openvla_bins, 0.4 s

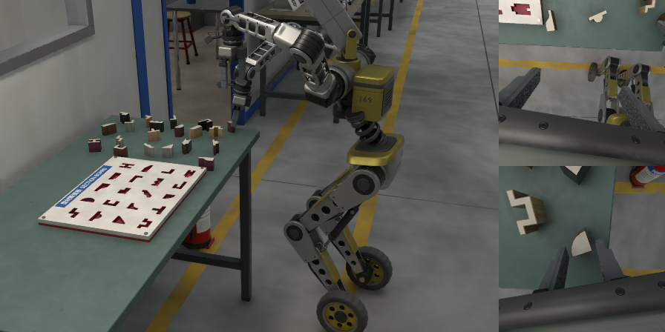R -58 -173 2403, -21 88 43, 4 -43 90, 39. L -53 -288 2055, 1 91 43, 45 -38 81, 110. Base. Camera 907, -1 -91 -42

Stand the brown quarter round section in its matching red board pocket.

128 133 130 128 128 128 90 128 128 128 128 128 128 255 128 128 128
